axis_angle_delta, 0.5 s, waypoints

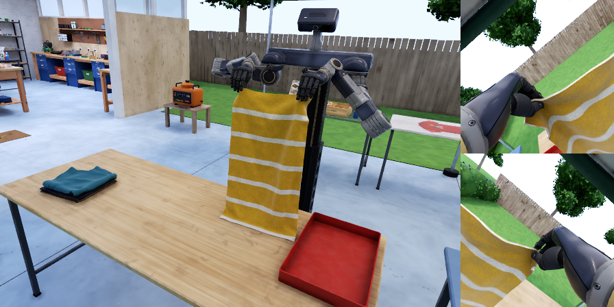R 464 -190 1409, 56 11 -82, 81 16 57, 0, tips 19 48 121, 20 59 125, 4 45 124, -12 47 122, -28 49 109. L 469 81 1410, 56 -13 -82, -80 19 -58, 0, tips 15 -40 125, 22 -51 126, 3 -48 125, -13 -47 122, -28 -49 109. Base. Camera 1627 415 1627, -81 -45 -37, -50 87 4

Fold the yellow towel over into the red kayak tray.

right position: 0.0 0.0 1.2; rotation: -0.91 -0.40 0.11 0.1; thumb: 0.3 3.3 -2.2; index: 0.0 -2.3 -1.1; middle: 0.2 -1.0 -0.6; ring: 0.0 0.0 0.0; little: 0.0 0.0 0.0
left position: 0.0 0.0 1.2; rotation: -0.75 -0.45 -0.48 0.1; thumb: 0.6 -4.4 -2.7; index: -0.5 2.7 -1.5; middle: 0.3 1.3 -0.7; ring: 0.0 0.0 0.0; little: 0.0 0.0 0.0
base: 0.0 0.0 0.0
